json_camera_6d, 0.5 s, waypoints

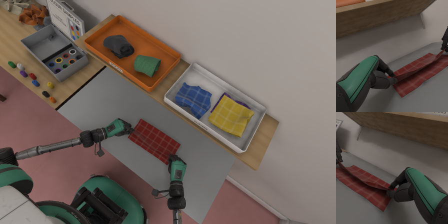R 14 232 927, -23 -33 92, 33 -91 -24, 0, tips 15 39 125, 17 52 126, 6 45 63, -10 43 56, -22 42 51. L -193 100 960, 58 20 79, -64 72 28, 0, tips 15 -40 125, 17 -53 126, 6 -45 63, -10 -43 56, -22 -42 51. Base. Camera 978, 11 -39 -91
{"right": {"position": [0.014, 0.232, 0.927], "rotation": [-0.918, -0.245, -0.312, 0.326, -0.913, -0.244], "gripper": 0.000, "thumb": [0.015, 0.039, 0.125], "index": [0.017, 0.052, 0.126], "middle": [0.006, 0.045, 0.063], "ring": [-0.010, 0.043, 0.056], "little": [-0.022, 0.042, 0.051]}, "left": {"position": [-0.193, 0.100, 0.960], "rotation": [0.511, 0.668, -0.542, -0.637, 0.717, 0.283], "gripper": 0.000, "thumb": [0.015, -0.040, 0.125], "index": [0.017, -0.053, 0.126], "middle": [0.006, -0.045, 0.063], "ring": [-0.010, -0.043, 0.056], "little": [-0.022, -0.042, 0.051]}, "base": [0.000, 0.000, 0.000]}

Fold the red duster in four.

{"right": {"position": [0.007, 0.242, 0.929], "rotation": [-0.918, -0.245, -0.313, 0.327, -0.914, -0.242], "gripper": 0.000, "thumb": [0.019, 0.070, 0.111], "index": [0.023, 0.022, 0.110], "middle": [0.006, 0.045, 0.063], "ring": [-0.011, 0.042, 0.056], "little": [-0.022, 0.042, 0.051]}, "left": {"position": [-0.200, 0.110, 0.962], "rotation": [0.512, 0.667, -0.541, -0.637, 0.717, 0.282], "gripper": 0.000, "thumb": [0.019, -0.072, 0.110], "index": [0.023, -0.023, 0.110], "middle": [0.006, -0.045, 0.063], "ring": [-0.011, -0.042, 0.056], "little": [-0.021, -0.042, 0.051]}, "base": [0.000, 0.000, 0.000]}
